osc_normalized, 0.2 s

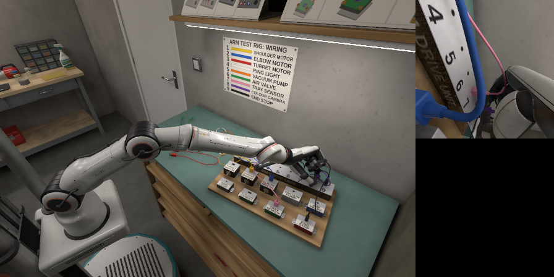R 911 -405 70, 32 -70 -64, 92 39 4, 0, tips 22 52 155, 26 79 158, 9 64 89, -14 61 79, -31 59 72. Base. Camera 273 -674 731, 38 70 -60, 85 -52 -7

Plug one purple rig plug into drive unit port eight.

[0.000, 0.007, -0.007, 0.000, 0.000, 0.000, 1.00, 0.000, 0.000, 0.000, 0.000, 0.000, 0.000, 0.000, 0.000, 0.000, 0.000, 0.000, 0.000, 0.000, 0.000, 0.000, 0.000, 0.000, 0.000]
